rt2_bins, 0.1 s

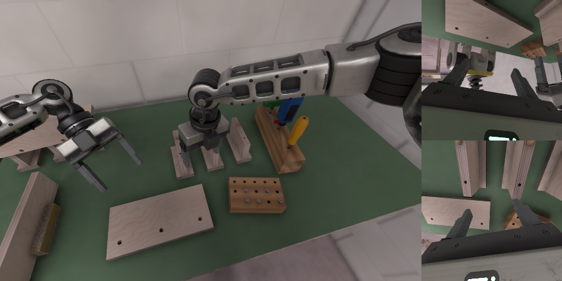R 406 27 127, -3 8 -100, 54 -84 -8, 85. L 326 212 164, -49 -58 -65, 61 -76 22, 85. Base. Head 0 50. Camera 117 1 534, 64 0 -77, 1 -100 0

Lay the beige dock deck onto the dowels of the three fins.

0 111 131 120 131 130 118 57 122 130 120 136 116 124 58 128 128 128 128 128
